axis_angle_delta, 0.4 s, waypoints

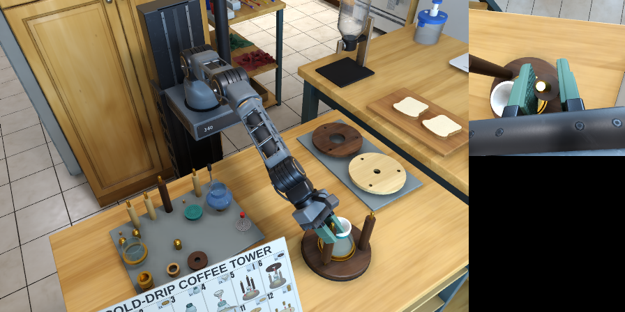R 832 -18 1041, 73 24 -64, 31 -95 0, 25. Base. Camera 1201 -455 1837, -65 32 -69, 50 86 -7

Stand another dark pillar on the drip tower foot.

position: -0.1 0.3 -1.4; gripper: 0.0
base: 0.0 0.0 0.0
